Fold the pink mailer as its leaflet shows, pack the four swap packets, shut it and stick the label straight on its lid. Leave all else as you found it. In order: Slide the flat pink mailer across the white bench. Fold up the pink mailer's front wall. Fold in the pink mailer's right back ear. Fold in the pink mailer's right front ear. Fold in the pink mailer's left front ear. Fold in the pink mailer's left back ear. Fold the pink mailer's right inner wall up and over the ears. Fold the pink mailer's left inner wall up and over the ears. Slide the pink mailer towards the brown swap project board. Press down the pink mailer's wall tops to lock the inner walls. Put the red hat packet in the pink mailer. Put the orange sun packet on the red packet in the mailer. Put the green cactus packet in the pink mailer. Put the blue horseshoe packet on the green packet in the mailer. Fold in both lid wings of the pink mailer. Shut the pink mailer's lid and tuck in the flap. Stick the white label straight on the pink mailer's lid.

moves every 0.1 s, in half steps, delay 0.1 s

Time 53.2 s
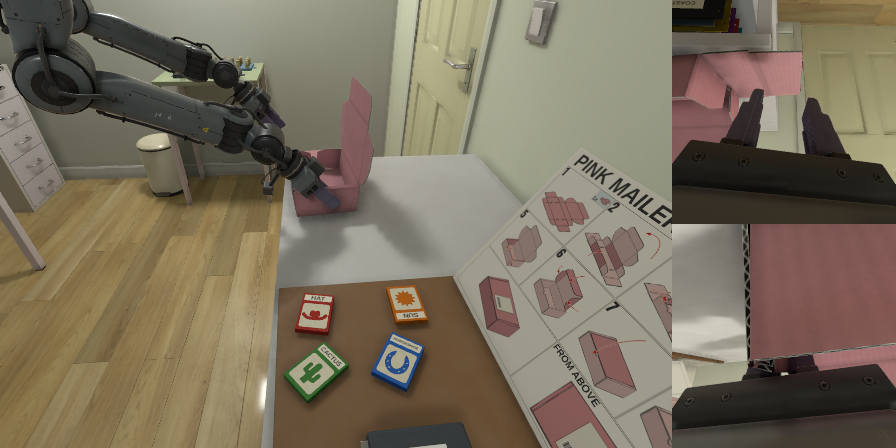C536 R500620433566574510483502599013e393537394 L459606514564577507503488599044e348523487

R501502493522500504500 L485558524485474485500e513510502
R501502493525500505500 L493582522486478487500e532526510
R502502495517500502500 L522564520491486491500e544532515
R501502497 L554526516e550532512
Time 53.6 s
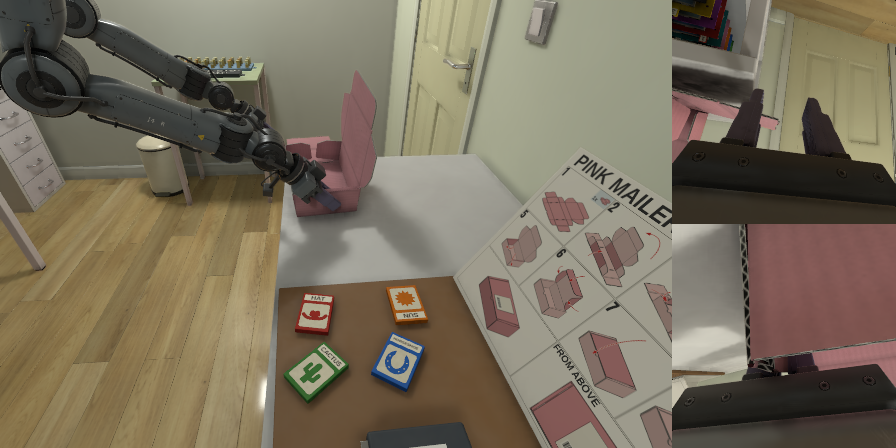C536 R500620432564574522483486598013e392537390 L457620519569571512484499599044e350525489

L549502510e535520506
L520500503e513508502
hold
hold
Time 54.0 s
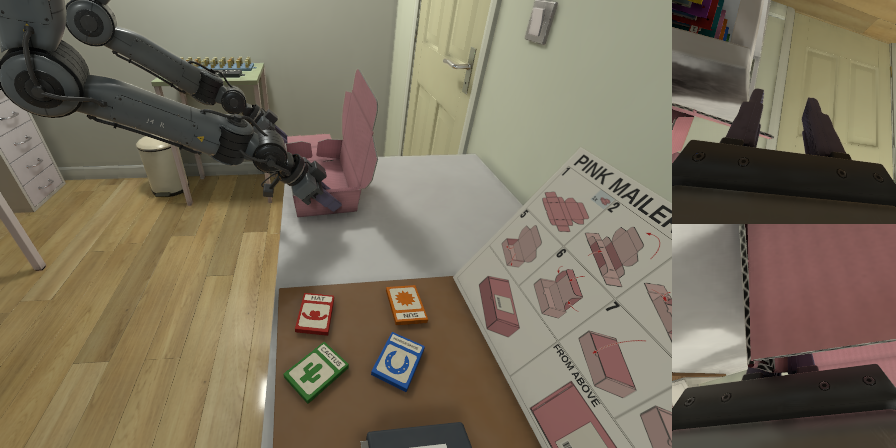C536 R501620431564573522484485598013e392536390 L465621521570571512483500599044e357529490

R497504504490500498500 L502466490488500499509
R498504505480500497500 L502434478475500500500
R498504508476498497500 L505426468472500499500
R497506506475498495500 L509434454472500499500
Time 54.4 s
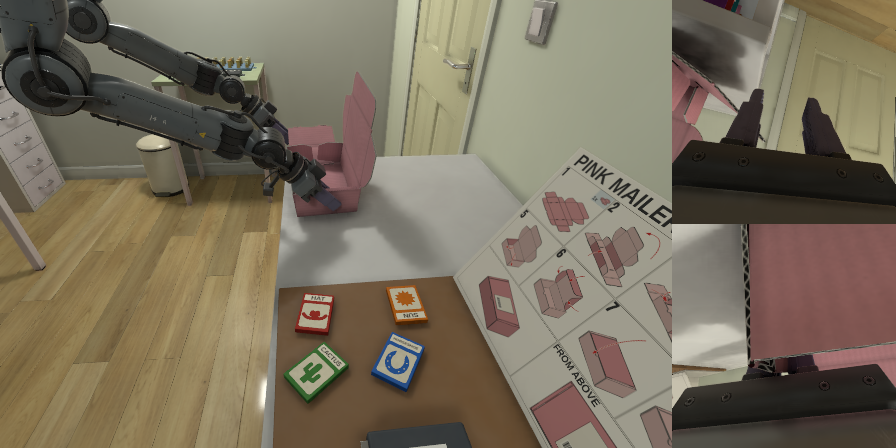C536 R501620432565574515485493599013e392536392 L465612518570572504483511598044e354527490

R497506504483498498500 L511446440471502497500
L511458431471502497500
L511474424472502499500
R498504501496498500500 L518486423474502498500e506502494
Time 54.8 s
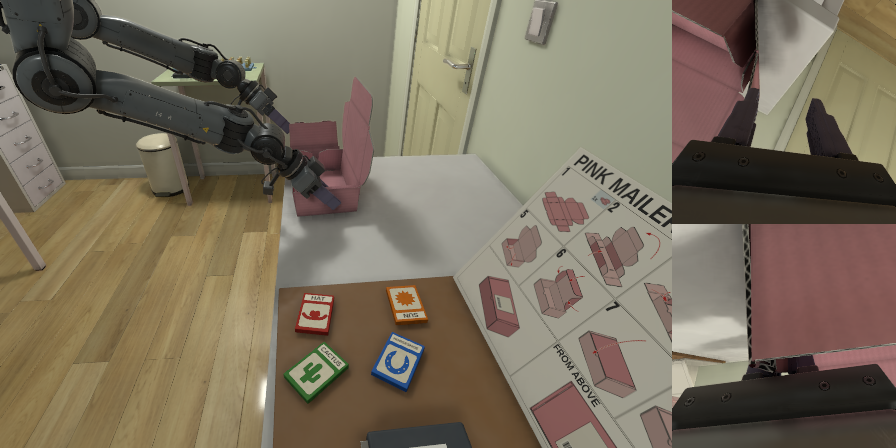C536 R500620433567574509484502599013e393536395 L468601504571570488484532593053e351525488

L533498430e514510504
L549508444496500500500e530518497
L569524456e556528495
L582534463e567536514
